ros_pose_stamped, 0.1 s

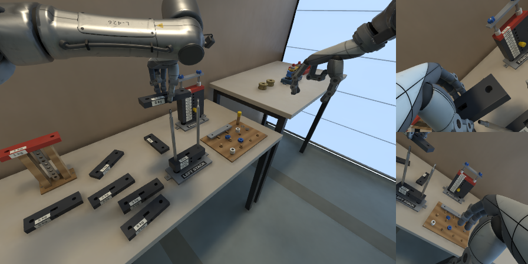R 534 -423 372, 0 0 -100, 90 43 0, 61, tips 12 12 134, 26 90 136, 7 90 136, -11 43 71. L 657 -15 349, -6 9 -99, -90 -43 1, 42, tips 14 -22 134, 26 -80 135, 7 -81 135, -11 -47 60. Base. Head -11 36. Camera 142 -20 571, 79 -15 -59, -19 -98 0
right_pose: {position: {x: 0.5344, y: -0.4226, z: 0.3715}, orientation: {x: -0.535, y: -0.845, z: 0.000, w: 0.001}}
right_gripper: {position: 0.0613}
right_thumb: {thumb_x: 0.0123, thumb_y: 0.0123, thumb_z: 0.1340}
right_index: {index_x: 0.0257, index_y: 0.0896, index_z: 0.1358}
right_middle: {middle_x: 0.0066, middle_y: 0.0900, middle_z: 0.1356}
right_ring: {ring_x: -0.0106, ring_y: 0.0433, ring_z: 0.0710}
left_pose: {position: {x: 0.6566, y: -0.0151, z: 0.3487}, orientation: {x: -0.846, y: 0.531, z: 0.050, w: 0.023}}
left_gripper: {position: 0.0423}
left_thumb: {thumb_x: 0.0139, thumb_y: -0.0218, thumb_z: 0.1338}
left_index: {index_x: 0.0260, index_y: -0.0799, index_z: 0.1354}
left_middle: {middle_x: 0.0070, middle_y: -0.0807, middle_z: 0.1355}
left_ring: {ring_x: -0.0108, ring_y: -0.0470, ring_z: 0.0601}
base: {forward: 0.0000, left: 0.0000, turn_left: 0.000}
head: {pan: -0.191, tilt: 0.625}

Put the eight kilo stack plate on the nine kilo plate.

right_pose: {position: {x: 0.5341, y: -0.4223, z: 0.3718}, orientation: {x: -0.535, y: -0.845, z: 0.001, w: 0.000}}
right_gripper: {position: 0.0616}
right_thumb: {thumb_x: 0.0121, thumb_y: 0.0122, thumb_z: 0.1347}
right_index: {index_x: 0.0257, index_y: 0.0903, index_z: 0.1358}
right_middle: {middle_x: 0.0066, middle_y: 0.0899, middle_z: 0.1356}
right_ring: {ring_x: -0.0106, ring_y: 0.0430, ring_z: 0.0706}
left_pose: {position: {x: 0.6661, y: -0.0602, z: 0.3486}, orientation: {x: -0.862, y: 0.505, z: 0.046, w: 0.019}}
left_gripper: {position: 0.0275}
left_thumb: {thumb_x: 0.0159, thumb_y: -0.0618, thumb_z: 0.1198}
left_index: {index_x: 0.0235, index_y: -0.0590, index_z: 0.1301}
left_middle: {middle_x: 0.0059, middle_y: -0.0580, middle_z: 0.1271}
